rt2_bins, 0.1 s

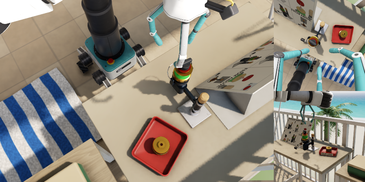R 560 -46 312, 1 0 -100, -9 -100 0, 70, tips 0 -42 199, 36 21 200, -35 21 200. Camera 761 -292 796, -32 19 -93, 60 80 -4

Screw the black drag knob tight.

0 128 127 129 128 128 128 153 128 128 128 128 128 128 128 128 128
